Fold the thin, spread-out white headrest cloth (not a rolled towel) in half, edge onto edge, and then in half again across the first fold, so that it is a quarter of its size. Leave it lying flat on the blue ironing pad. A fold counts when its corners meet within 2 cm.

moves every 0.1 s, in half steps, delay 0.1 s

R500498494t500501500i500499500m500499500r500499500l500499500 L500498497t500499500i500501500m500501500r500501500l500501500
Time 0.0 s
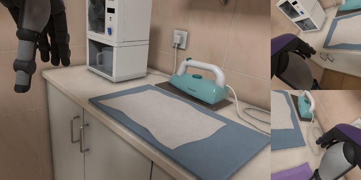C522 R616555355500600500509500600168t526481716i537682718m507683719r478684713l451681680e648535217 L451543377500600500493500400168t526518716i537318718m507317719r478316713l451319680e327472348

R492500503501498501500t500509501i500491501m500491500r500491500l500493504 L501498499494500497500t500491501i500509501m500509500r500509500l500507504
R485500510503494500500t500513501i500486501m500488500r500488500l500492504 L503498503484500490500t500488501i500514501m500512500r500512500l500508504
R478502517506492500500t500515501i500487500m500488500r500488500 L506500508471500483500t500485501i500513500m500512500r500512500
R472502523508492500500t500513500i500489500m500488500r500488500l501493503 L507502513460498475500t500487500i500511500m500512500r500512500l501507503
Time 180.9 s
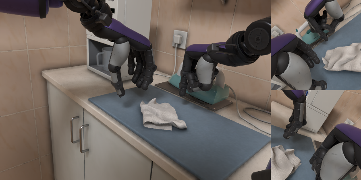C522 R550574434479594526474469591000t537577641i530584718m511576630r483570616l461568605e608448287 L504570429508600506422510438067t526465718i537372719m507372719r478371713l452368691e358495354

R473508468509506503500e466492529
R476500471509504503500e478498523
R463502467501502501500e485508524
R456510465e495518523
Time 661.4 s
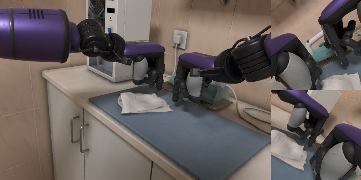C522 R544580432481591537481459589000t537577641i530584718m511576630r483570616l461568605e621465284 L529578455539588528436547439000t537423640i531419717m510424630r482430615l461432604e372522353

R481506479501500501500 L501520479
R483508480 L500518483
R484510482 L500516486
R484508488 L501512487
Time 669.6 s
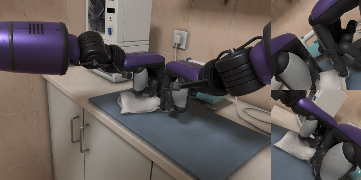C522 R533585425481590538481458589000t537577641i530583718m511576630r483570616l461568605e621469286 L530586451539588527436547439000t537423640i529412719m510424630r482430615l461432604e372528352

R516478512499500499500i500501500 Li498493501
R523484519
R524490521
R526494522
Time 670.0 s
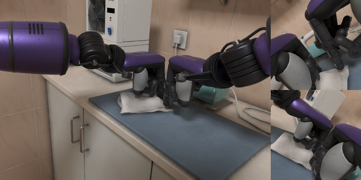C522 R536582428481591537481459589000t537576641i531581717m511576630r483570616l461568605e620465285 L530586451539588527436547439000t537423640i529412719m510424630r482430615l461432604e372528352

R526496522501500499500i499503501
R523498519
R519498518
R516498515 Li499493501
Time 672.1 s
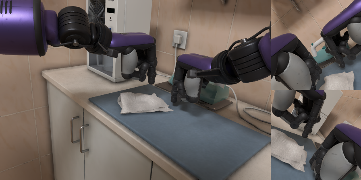C522 R543582436482591537480459589000t537577641i530582717m511576630r483570616l461568605e620467286 L517568443539587531438549438000t537423640i530415718m510424630r482430615l461432604e353522355

L443506441
R500498497 L441508443
L447516446
L457530453
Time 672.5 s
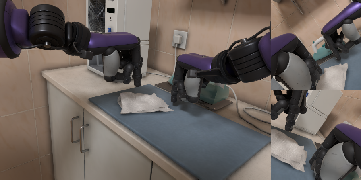C522 R543582436482591537480459589000t537577641i530582717m511576630r483570616l461568605e620467286 L504568431539587531439550439000t537423640i530416718m510424630r482430615l461432604e336525354

L467540459
L476538471
L481528479
L493516487
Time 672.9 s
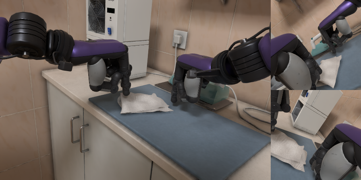C522 R543582436482591537480459589000t537577641i530582717m511576630r483570616l461568605e620467286 L496574424539587530438549439000t537423640i530416718m510424630r482430615l461432604e327530352

hold
L500500497
hold
hold
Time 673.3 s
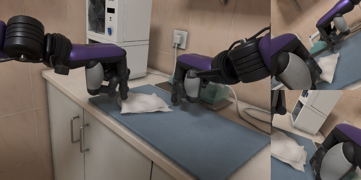C522 R543582436482591538480459589000t537577641i530582717m511576630r483570616l461568605e620467286 L495576422538588528437547439000t537423640i530416718m510424630r482430615l461432604e326530352

L515498496
L535498495499502499500
L552498495
L561496498
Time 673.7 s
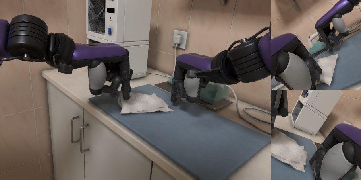C522 R543582436482591538480459589000t537577641i530582717m511576630r483570616l461568605e620467286 L499576422539588527436547439000t537423640i530416718m510424630r482430615l461432604e329529352

L565494499
L564496500
L564500503
L562504505
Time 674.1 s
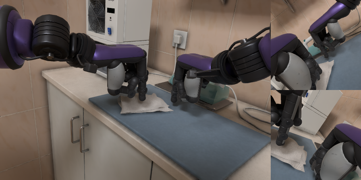C522 R543582436482591538480459589000t537577641i530582717m511576630r483570616l461568605e620467286 L512576422538589526436545438000t537423640i530416718m510424630r482430615l461432604e343528354

L562508508
L558514506
L545522505
L527528504
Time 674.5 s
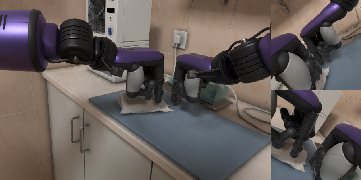C522 R543582436482591538480459589000t537577641i530582717m511576630r483570616l461568605e620467286 L526578424537589525435545438000t537423640i530416718m510424630r482430615l461432604e357528354

L513526501
L503520500
L500510497
L500502497
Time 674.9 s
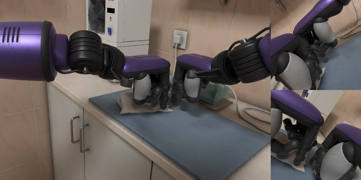C522 R543582436482591538480459589000t537577641i530582717m511576630r483570616l461568605e620467286 L530584425538589526436546438000t537423640i530416718m510424630r482430615l461432604e361532353

hold
hold
hold
hold
hold
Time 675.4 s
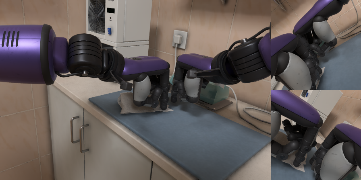C522 R543582436482591538480459589000t537577641i530582717m511576630r483570616l461568605e620467286 L530584425539588527436547439000t537423640i530416718m510424630r482430615l461432604e361534353

L499500496
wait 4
L500500497
hold
L500502497
hold
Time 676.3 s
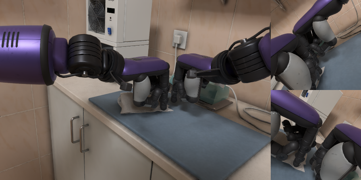C522 R543582436482591538480459589000t537577641i530582717m511576630r483570616l461568605e620467286 L530585425539588527436547439000t537423640i530416718m510424630r482430615l461432604e361534353

hold
hold
L499500496
hold
hold
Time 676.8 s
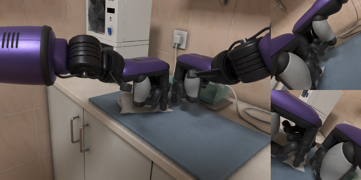C522 R543582436482591538480459589000t537577641i530582717m511576630r483570616l461568605e620467286 L530585425539588527436547439000t537423640i530416718m510424630r482430615l461432604e361534352

hold
hold
L500500497
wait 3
Li500501500
L500502497
hold
hold
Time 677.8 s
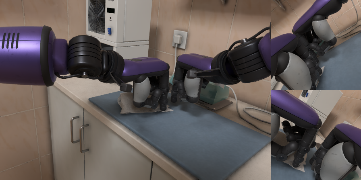C522 R543582436482591538480459589000t537577641i530582717m511576630r483570616l461568605e620467286 L530585426539588527436547439000t537423640i530417718m510424630r482430615l461432604e361534352

hold
Li500499500
L497500494
L491500492i500498501
L487500490i499496501
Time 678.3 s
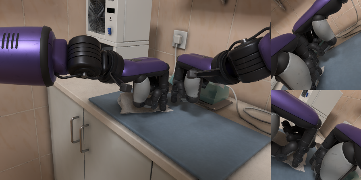C522 R543582436482591538480459589000t537577641i530582717m511576630r483570616l461568605e620467286 L530585425539588527436547439000t537423640i531418717m510424630r482430615l461432604e361534352

L486500492
L487502493i499497501
L489502492i499496501
L487500493
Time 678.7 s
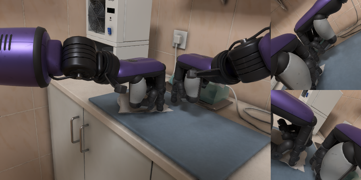C522 R543582436482591538480459589000t537577641i530582717m511576630r483570616l461568605e620467286 L527586424539588527437547439000t537423640i530416718m510424630r482430615l461432604e357535352

L486500495
L489500495
Li499496501
hold
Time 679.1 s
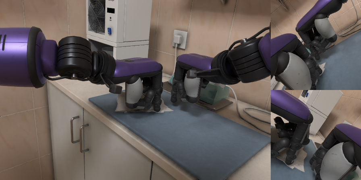C522 R543582436482591538480459589000t537577641i530582717m511576630r483570616l461568605e620467286 L524586423539588527437547439000t537423640i530417718m510424630r482430615l461432604e355536353

Li499495502
hold
Li499496501
hold
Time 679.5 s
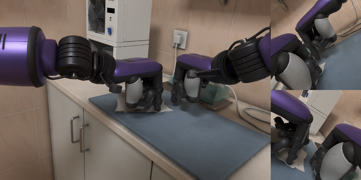C522 R543582436482591538480459589000t537577641i530582717m511576630r483570616l461568605e620467286 L524586423539588527436547439000t537423640i530414719m510424630r482430615l461432604e355535353

Li500499500
R494498497 Li499500500
R489498495 Li501504499
R483502492
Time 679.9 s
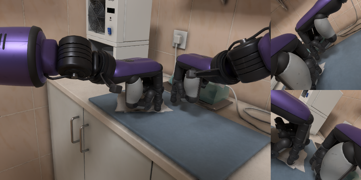C522 R543582435481591538480459589000t537577641i530582717m511576630r483570616l461568605e620467286 L524586423539588527436547439000t537423640i530413719m510424630r482430615l461432604e355535353

R479504490 Li500501500
R479508490
R481508490
R486508489
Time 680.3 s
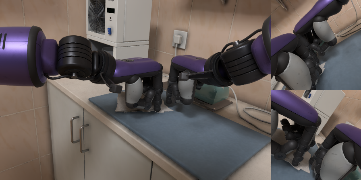C522 R538583434482591538480459589000t537577641i530582717m511576630r483570616l461568605e619468288 L524586423539588527436547439000t537423640i530416718m510424630r482430615l461432604e355535353

R491506492 Li500501500
R496502496
hold
hold
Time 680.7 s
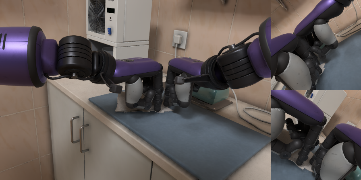C522 R537585433482591538480459589000t537577641i530582717m511576630r483570616l461568605e619469289 L524586423539588527436547439000t537423640i530415718m510424630r482430615l461432604e355535353

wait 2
R500498497
R500500497 Li500502499
R500502497
R499502499
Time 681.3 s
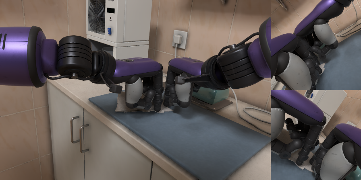C522 R537585433482591538480459589000t537577641i530582717m511576630r483570616l461568605e619469289 L524586423539588527436547439000t537423640i530416718m510424630r482430615l461432604e355535353

Li500503499
R500500497 Li500502499
Ri500503501 Li500503499
R500502497
Li500501500
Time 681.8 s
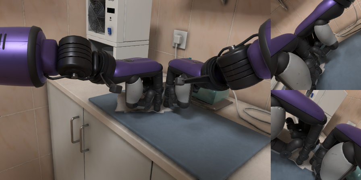C522 R537586433482591538480459589000t537577641i530582717m511576630r483570616l461568605e619470289 L524586423539588527436547439000t537423640i530417717m510424630r482430615l461432604e355535353

Ri499503501 Li500502499
Ri499504501 Li500503499
Li501503498
Li501505498
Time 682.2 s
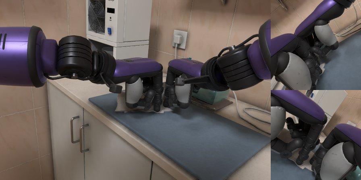C522 R536586433482591538480459589000t537577641i530582717m511576630r483570616l461568605e619470289 L524586423539588527436547439000t537423640i530417717m510424630r482430615l461432604e355535353

Li501506498
Ri499505502 Li501505498
Ri499506502 Li501506497
Li501507497
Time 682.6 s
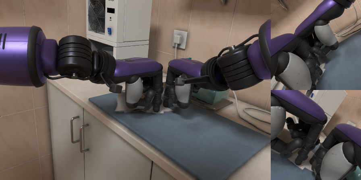C522 R536586433482591538480459589000t537577641i530584718m511576630r483570616l461568605e619470289 L524585423539588527436547439000t537423640i531422715m510424630r482430615l461432604e355535353

L499492499i501509497
L499480496i502509497
L496470501i501504498
Ri500501500 L489464514i499496502
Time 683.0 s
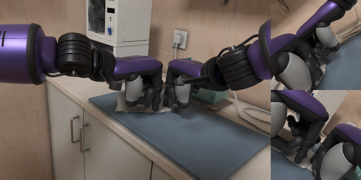C522 R536586433481591538480459589000t537577641i530586719m511576630r483570616l461568605e619470289 L524583423539588527437547439000t536424641i532426714m510424630r482430615l461432604e354534353

L481466531
Ri500499500 L479472544i498493503
L484480548500502500500i499494502
Ri500498500 L491488552i499495502
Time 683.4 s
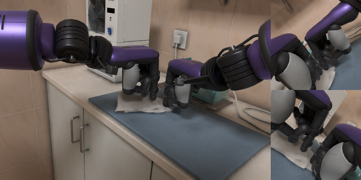C522 R536586433482591538480459589000t537577641i530586719m511576630r483570616l461568605e619470289 L521577431538588527436546439000t537423640i531420716m510424630r482430615l461432604e353527354

L501494554
Ri500498499 L511500552
L519504544
L526510531
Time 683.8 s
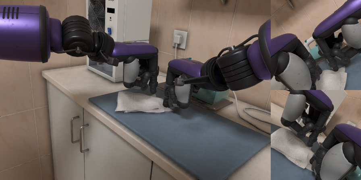C522 R536586433482591538480459589000t537577641i530583718m511576630r483570616l461568605e619470289 L522577443538589525435545439000t537423640i530416718m510424630r482430615l461432604e358521355

R500500497i499502501 L528514514
R500500497499500501500i499503501 L524514504
L518510498
R500500497500500500500
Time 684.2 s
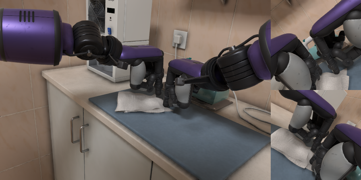C522 R537586433481591537481459589000t537577641i530583718m511576630r483570616l461568605e619470289 L527580447538589526435546439000t537423640i530416718m510424630r482430615l461432604e366522354

hold
hold
L500502494500500500500
L500502494
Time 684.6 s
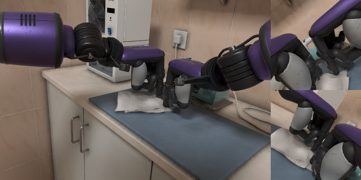C522 R536586433481591538481459589000t537577641i530584718m511576630r483570616l461568605e620470289 L528580447539588527436547439000t537423640i530416718m510424630r482430615l461432604e367523353

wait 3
R499502499
hold
R500502497
R500504497
Ri500501500
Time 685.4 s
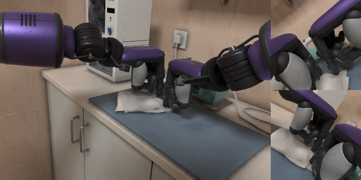C522 R536586433481591538481459589000t537577641i530584718m511576630r483570616l461568605e620470289 L528580447539588527436547439000t537423640i530416718m510424630r482430615l461432604e367523353

hold
hold
Ri500499500
Ri499500500 L500502494
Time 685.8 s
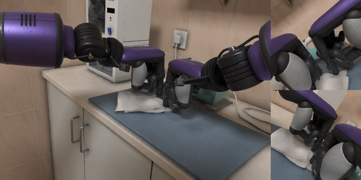C522 R536586433481591538481459589000t537577641i530584718m511576630r483570616l461568605e620470289 L528580447539588527436547439000t537423640i530416718m510424630r482430615l461432604e367523353

Ri500499499 L503506491
Ri500499499 L503510489
Ri500501500 L504514487
L503514489
